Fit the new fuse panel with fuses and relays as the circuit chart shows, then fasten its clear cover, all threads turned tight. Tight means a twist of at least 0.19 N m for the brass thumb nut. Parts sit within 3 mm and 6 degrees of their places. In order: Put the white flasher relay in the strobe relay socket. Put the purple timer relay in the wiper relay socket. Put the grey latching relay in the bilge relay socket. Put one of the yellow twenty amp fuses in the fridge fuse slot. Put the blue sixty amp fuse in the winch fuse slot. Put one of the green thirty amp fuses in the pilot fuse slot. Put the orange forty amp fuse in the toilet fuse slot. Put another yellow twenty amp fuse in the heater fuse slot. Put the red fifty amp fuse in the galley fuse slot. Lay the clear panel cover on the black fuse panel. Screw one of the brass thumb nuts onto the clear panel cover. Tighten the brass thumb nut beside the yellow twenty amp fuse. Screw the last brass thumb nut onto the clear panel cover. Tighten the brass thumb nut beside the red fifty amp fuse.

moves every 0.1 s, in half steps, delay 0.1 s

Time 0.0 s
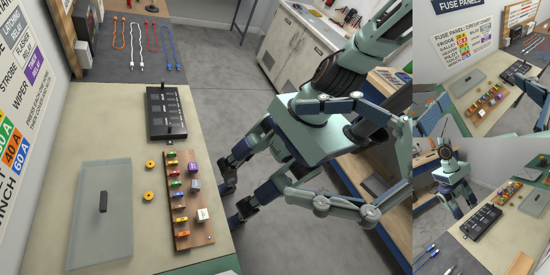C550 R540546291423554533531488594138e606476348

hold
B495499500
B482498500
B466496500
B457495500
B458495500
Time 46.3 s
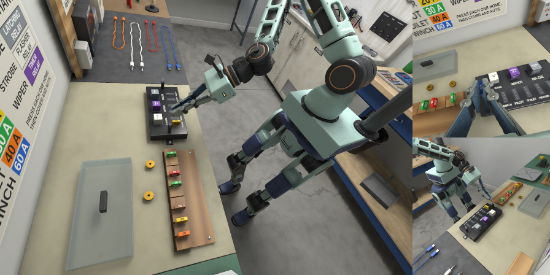C550 R501609367428567482476500597007e585519448

R494554535
R498554514
R500542504500500500500
R502522500
R500508498
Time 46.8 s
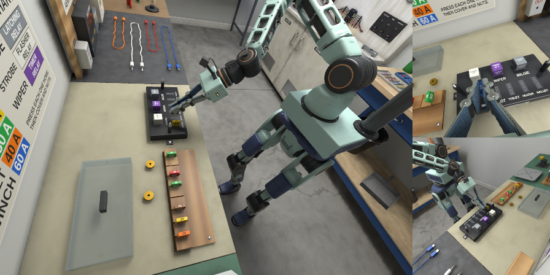C550 R500620377427567483476499597007e587529455

hold
hold
R500500502
R500504502
R500508500
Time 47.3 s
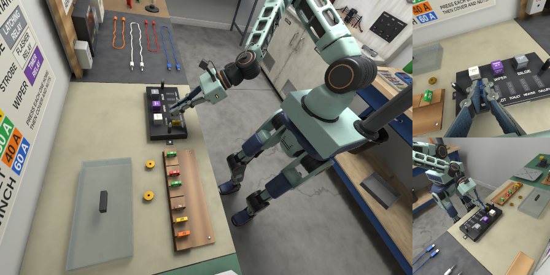C550 R500621377427567483476499597007e586530456

R500510500
R500512500
R502512500
R502512500
R500512500
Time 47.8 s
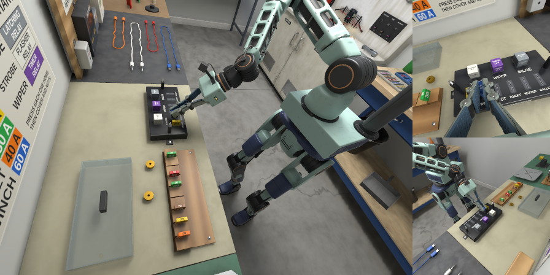C550 R500624377427567483476499597007e585533456

R500512502
R500514502
R500518502e496520503
R498518502e495520505
R500522502
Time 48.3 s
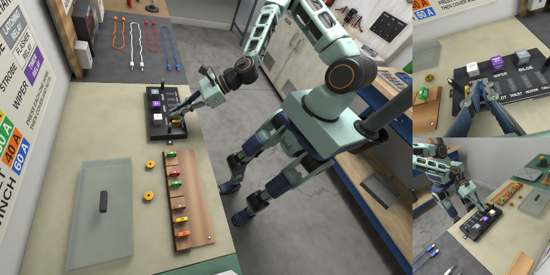C550 R500626377427566482476499597007e585536457

R500524502
R498528502
R498526502
R500530502
R500536502
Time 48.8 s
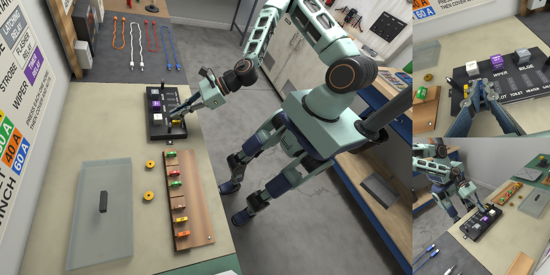C550 R500627377426565482476499597007e584538458

R496504500500500498500
R498502500
hold
hold
hold
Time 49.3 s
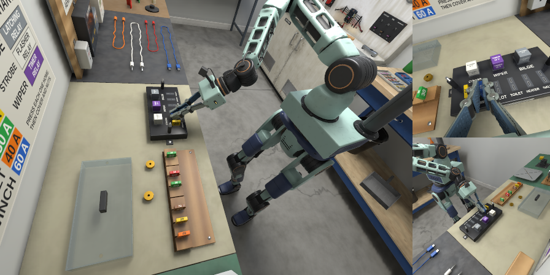C550 R500627377426565482476499597007e584538458

hold
R500504502500500496514
hold
hold
hold
R500498500
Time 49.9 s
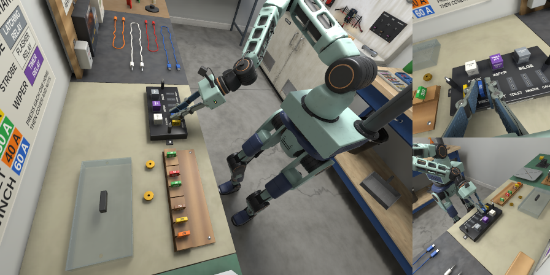C550 R500627377427566482476499597021e585537457

R504482500
R508460497
R514438484e514442482
R519432462e505438472
R519454430e469462458
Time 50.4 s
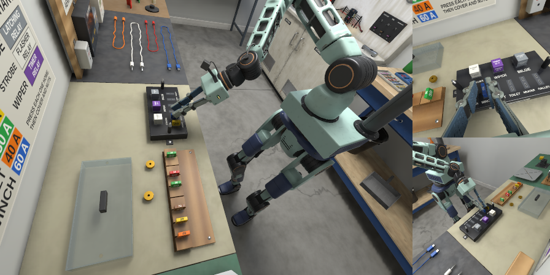C550 R502620376428567482476499597021e587528455

R516484405500502498500e431494443
R513498393498502498500e416508431
R516502391e417512425
R515510397e419522421
R509520410500500498500e429530425
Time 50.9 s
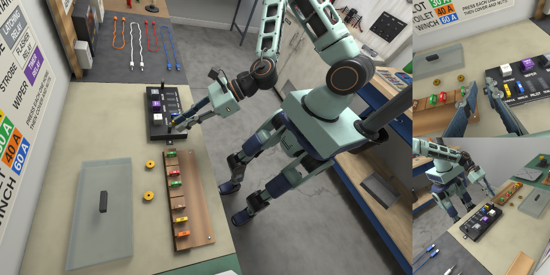C550 R506613351428567483476500597021e570525439

R502532440e446536445
R496538471e467536472
R495526493
R500510498
hold
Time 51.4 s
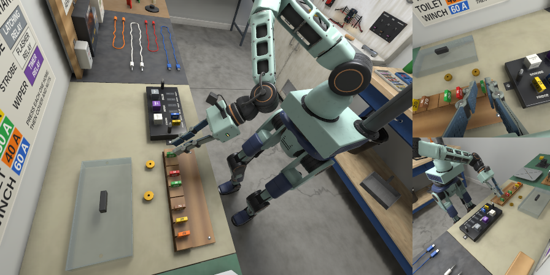C550 R506621337429568483477500597022e557533427

hold
R494512499500498502500
R488522499500498504500
R484530496
R482530496
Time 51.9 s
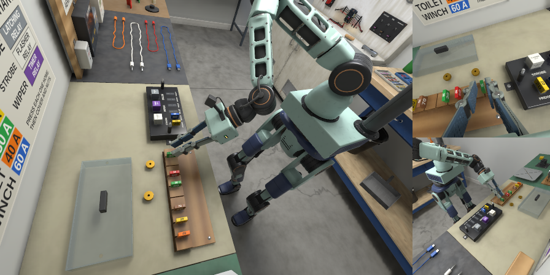C550 R505623337428567482476500597022e556535427

R484526496
R488518497e492524497
R494510499e496518500
R498504500e500506502
hold
